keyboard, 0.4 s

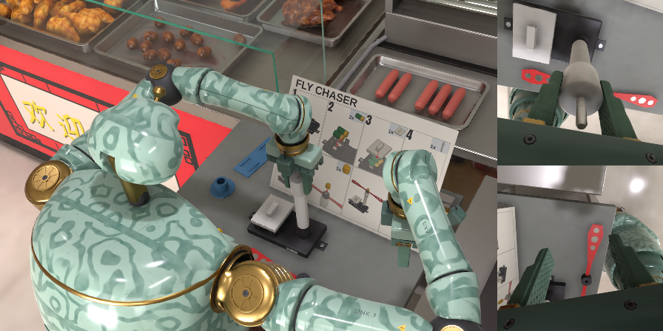R 165 1032 735, 0 100 0, -24 0 -97, 60. L -30 1061 941, 1 100 0, 83 -1 -55, 37. Base. Camera 2062, -9 72 69, 99 13 0

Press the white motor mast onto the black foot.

L> r5 w1 x37
